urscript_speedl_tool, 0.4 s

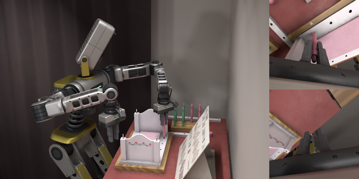R -113 669 1326, 0 100 1, -68 1 -73, 21. L 138 815 1779, 0 100 0, -84 0 -54, 12. Base. Camera 951, -1 32 95, 100 3 0

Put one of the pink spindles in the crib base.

speedl(in_tool([0.000, 0.000, 0.000, 0.00, 0.00, 0.00]), a=5) # right
rq_move(207) # right
speedl(in_tool([0.000, 0.000, 0.033, 0.00, 0.00, 0.00]), a=5) # left
rq_move(255) # left
set_base([0.000, 0.000, 0.000])
